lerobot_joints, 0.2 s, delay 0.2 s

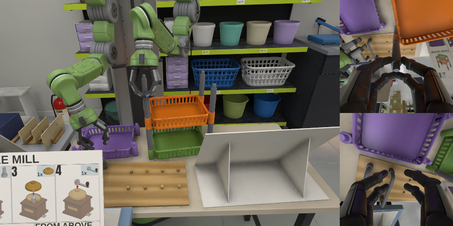R joints 34 -31 36 87 155 118 18, 330 -290 111, 10 25 -96, 0 97 25, 34, tips 18 -25 146, 18 25 146, -18 25 147, -18 -25 147. L joints -49 -11 37 100 121 136 56, 383 -101 295, 30 -15 -94, 47 88 1, 15, tips 19 15 145, 18 -16 145, -18 -5 142, -18 5 142. Torso joints 827. Base. Camera 1055 -283 613, -80 33 -50, 39 92 -3
{"right_j1.pos": 34.4, "right_j2.pos": -31.1, "right_j3.pos": 36.5, "right_j4.pos": 87.2, "right_j5.pos": 155.3, "right_j6.pos": 117.9, "right_j7.pos": 17.8, "right_grip.pos": 27, "right_thumb_x.pos": 18.1, "right_thumb_y.pos": -25.0, "right_thumb_z.pos": 146.2, "right_index_x.pos": 18.4, "right_index_y.pos": 25.0, "right_index_z.pos": 146.2, "right_middle_x.pos": -18.4, "right_middle_y.pos": 25.2, "right_middle_z.pos": 146.6, "right_ring_x.pos": -18.4, "right_ring_y.pos": -25.0, "right_ring_z.pos": 146.8, "left_j1.pos": -49.0, "left_j2.pos": -10.9, "left_j3.pos": 36.6, "left_j4.pos": 99.8, "left_j5.pos": 121.3, "left_j6.pos": 135.9, "left_j7.pos": 56.3, "left_grip.pos": 12, "left_thumb_x.pos": 18.8, "left_thumb_y.pos": 15.0, "left_thumb_z.pos": 145.0, "left_index_x.pos": 18.4, "left_index_y.pos": -15.7, "left_index_z.pos": 145.1, "left_middle_x.pos": -18.4, "left_middle_y.pos": -4.6, "left_middle_z.pos": 141.6, "left_ring_x.pos": -18.4, "left_ring_y.pos": 4.9, "left_ring_z.pos": 141.7, "t1.pos": 826.8, "forward.pos": 0.0, "left.pos": 0.0, "turn_left.pos": 0.0}

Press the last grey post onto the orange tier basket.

{"right_j1.pos": 34.5, "right_j2.pos": -31.0, "right_j3.pos": 36.4, "right_j4.pos": 87.1, "right_j5.pos": 155.4, "right_j6.pos": 117.8, "right_j7.pos": 17.9, "right_grip.pos": 27, "right_thumb_x.pos": 18.1, "right_thumb_y.pos": -25.0, "right_thumb_z.pos": 146.7, "right_index_x.pos": 18.4, "right_index_y.pos": 26.0, "right_index_z.pos": 146.3, "right_middle_x.pos": -18.4, "right_middle_y.pos": 25.8, "right_middle_z.pos": 146.7, "right_ring_x.pos": -18.4, "right_ring_y.pos": -25.0, "right_ring_z.pos": 146.9, "left_j1.pos": -49.1, "left_j2.pos": -10.9, "left_j3.pos": 36.6, "left_j4.pos": 99.9, "left_j5.pos": 121.2, "left_j6.pos": 135.9, "left_j7.pos": 56.3, "left_grip.pos": 0, "left_thumb_x.pos": 18.8, "left_thumb_y.pos": -12.0, "left_thumb_z.pos": 131.0, "left_index_x.pos": 18.4, "left_index_y.pos": 23.3, "left_index_z.pos": 122.1, "left_middle_x.pos": -18.4, "left_middle_y.pos": 22.4, "left_middle_z.pos": 123.6, "left_ring_x.pos": -18.4, "left_ring_y.pos": -23.1, "left_ring_z.pos": 123.7, "t1.pos": 827.3, "forward.pos": -0.1, "left.pos": 0.0, "turn_left.pos": 0.0}
